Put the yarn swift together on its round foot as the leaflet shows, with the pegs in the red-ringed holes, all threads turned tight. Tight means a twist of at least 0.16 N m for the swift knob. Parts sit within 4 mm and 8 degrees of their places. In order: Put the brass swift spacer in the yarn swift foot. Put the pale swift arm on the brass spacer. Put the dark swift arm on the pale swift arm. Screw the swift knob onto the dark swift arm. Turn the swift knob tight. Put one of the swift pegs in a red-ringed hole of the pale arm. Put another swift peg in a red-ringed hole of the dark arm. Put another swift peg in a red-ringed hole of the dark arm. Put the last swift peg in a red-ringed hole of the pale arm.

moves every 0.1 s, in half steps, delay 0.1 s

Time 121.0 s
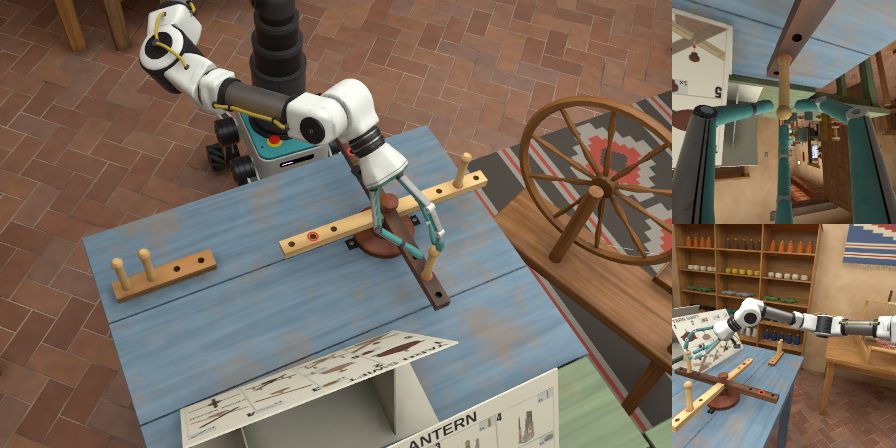C556 R553752405556560443583460539034t500477700i520512700m480511700e436722484

R423450549503504501500
R401454552501506502500
R387460546501508502500e376478514
R378472538503508501500e370480522
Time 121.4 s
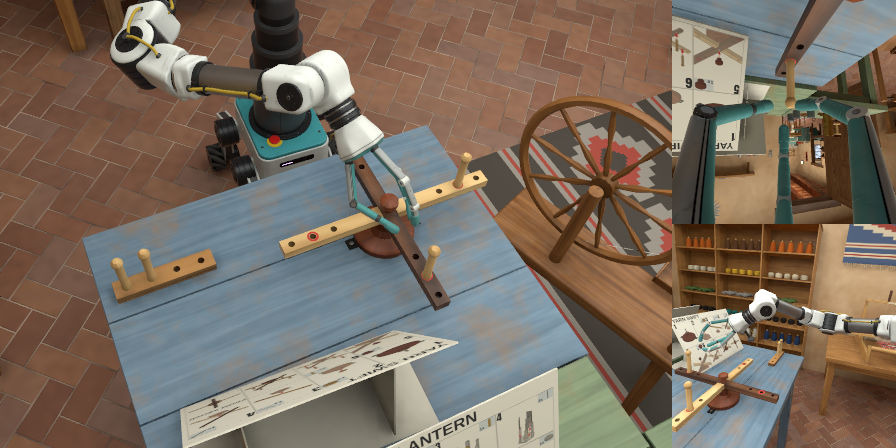C556 R540743413554560441584460537034t500477700i520512700m480511700e423720484

R371480530503508503500
R369490525505510503500
R367496519503510503500
R367502512503510501500
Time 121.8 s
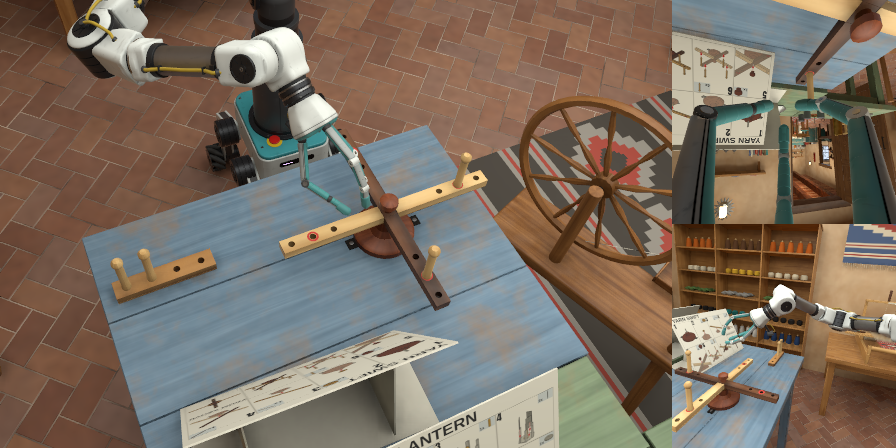C556 R518739418551561439586460532034t500477700i520512700m480511700e403718488

R368508508503510501500e377484560
R367510504503510501500e381482567
R368514502503512503500e386478569
R367518498503512503500e389478577
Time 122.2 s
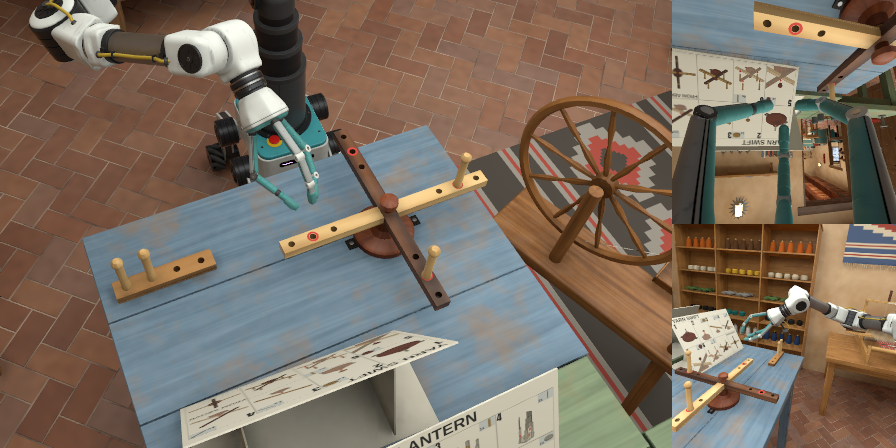C556 R495740420546562437588460526034t500477700i520512700m480511700e385716496

R368520495503512501500e392476582
R369524493503510501500e398472587
R368526491501510502500
R369530487501510502500
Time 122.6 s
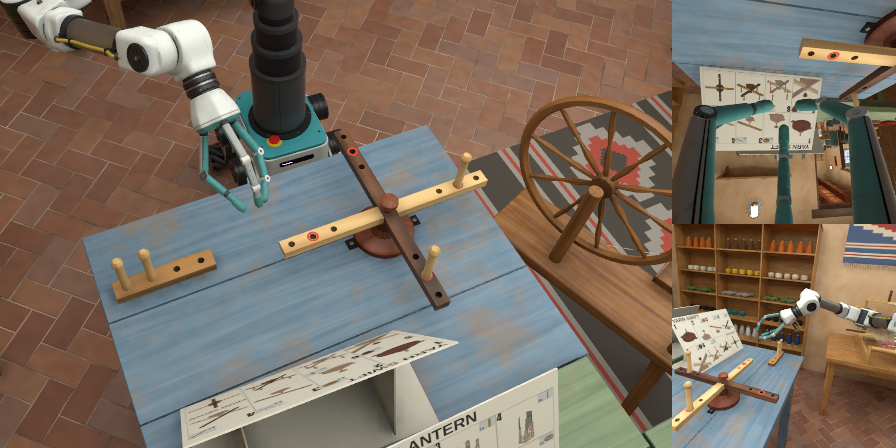C556 R472743419542563435590461520034t500477700i520512700m480511700e369713507

R370532484503512501500
R370534482503512501500
R371536480501512502500
R372538477501510502500
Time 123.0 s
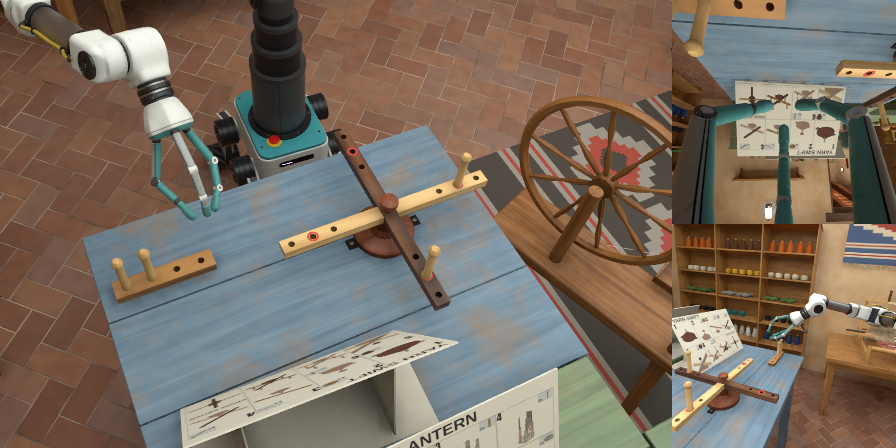C556 R450748417537564433591461513034t500477700i520512700m480512700e358709520

R374540476500510500500
R375544472500510500500
R378550469500508500500
R389550463501508502500
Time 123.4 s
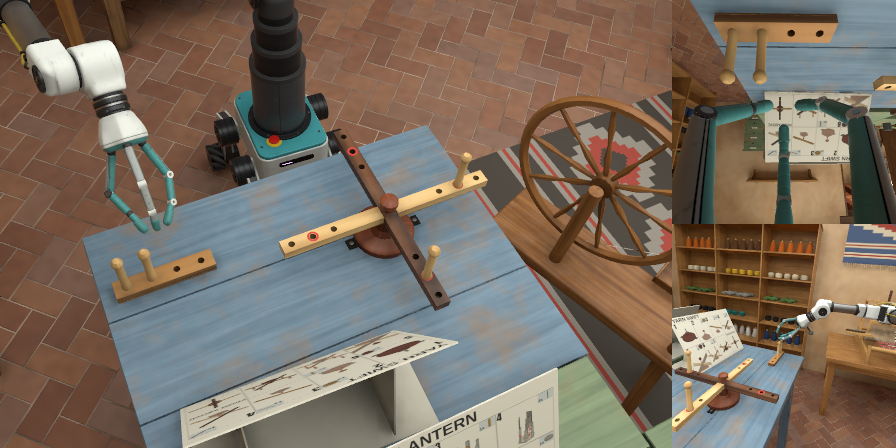C556 R428755413533564431592461508034t500477700i520512700m480512700e351704530

R407552461
R435546463501506502500
R465538470
R487526479
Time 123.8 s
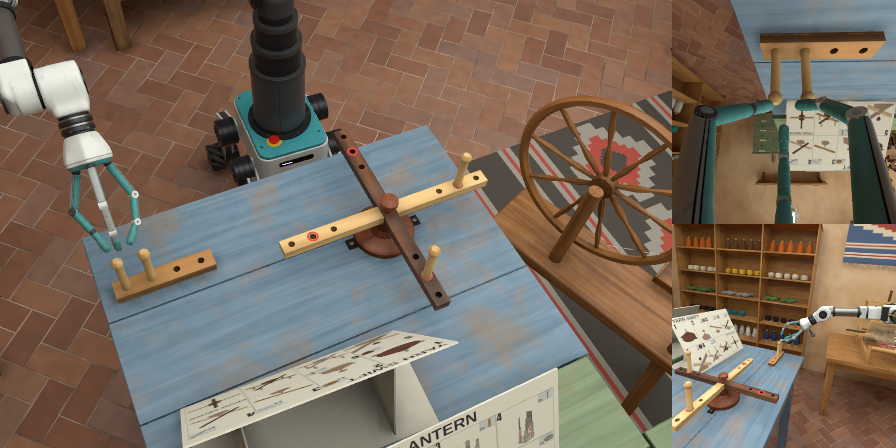C556 R412762407531565430592462505034t500477700i520512700m480511700e349703533

hold
R504506494
hold
R506502498
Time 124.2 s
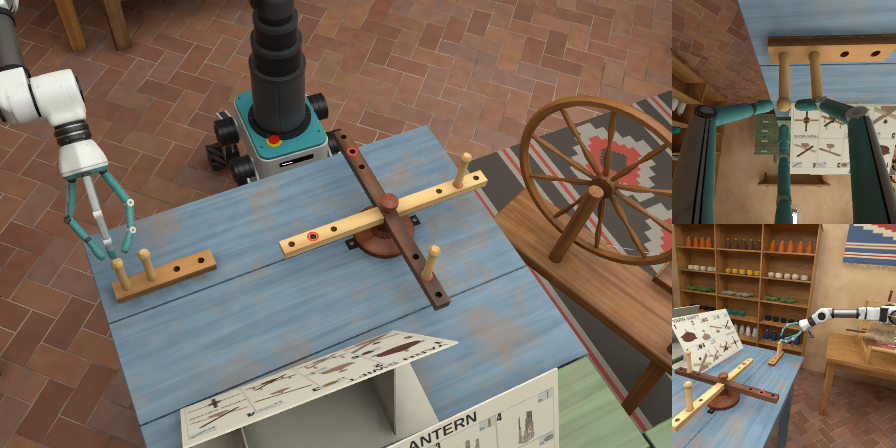C556 R411765405530565430592462504034t500477700i520512700m480512700e349704532

hold
R504504501
R503508503
R502514506499500498500
R506520498
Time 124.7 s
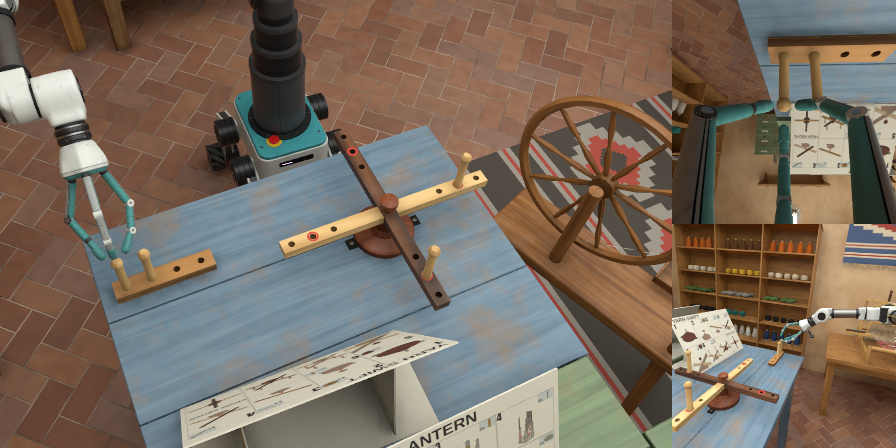C556 R411765405530565430592462504034t500477700i520512700m480512700e349704532

R510524486
R515524480
R515522480
hold
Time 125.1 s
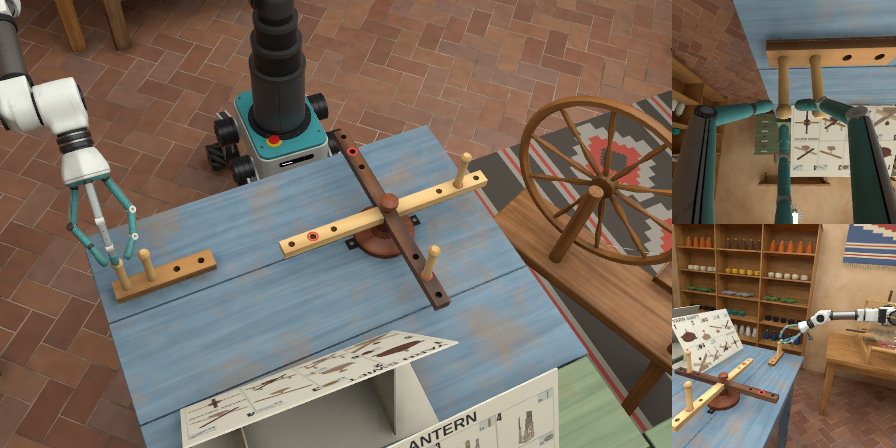C556 R412768403531564430592461504034t500477700i520512700m480512700e350705531

R506506494
hold
Rt500503500i497498500m503498500
Rt500508500i492495500m508496500
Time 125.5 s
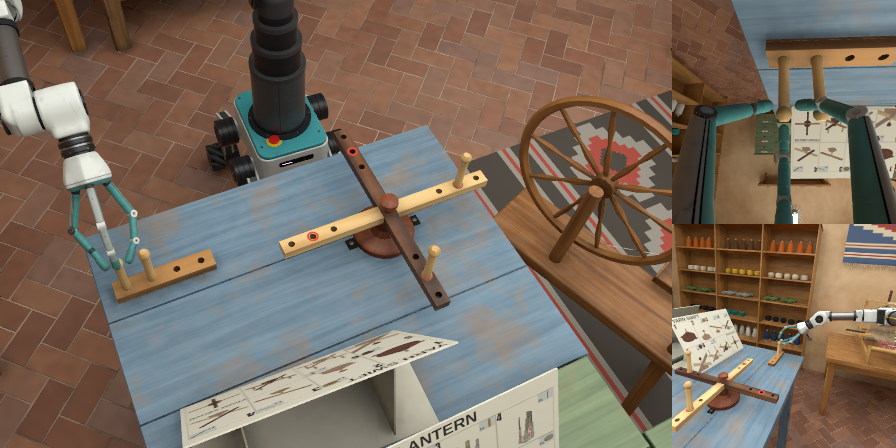C556 R412769402530564429592461504034t500477700i520512700m480511700e351707530

Rt500501499i498499499m502499499
Rt500506498i492495497m508496497
Rt500502500i498499500m502499500
Ri498499501m502499501
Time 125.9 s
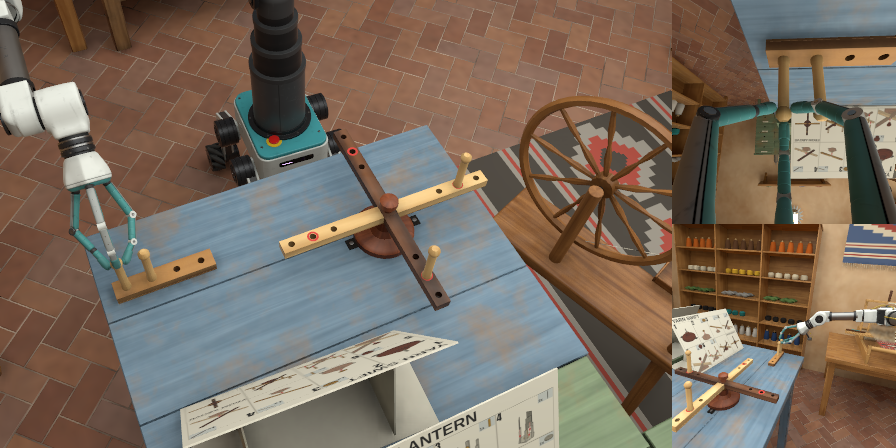C556 R412769402530564429592461504019t500483698i513508698m487508698e351707530

Rt500501500i496498499m503498499
Rt500508497i488493495m512492495
Rt500514494i481489491m519489491
Rm518490492
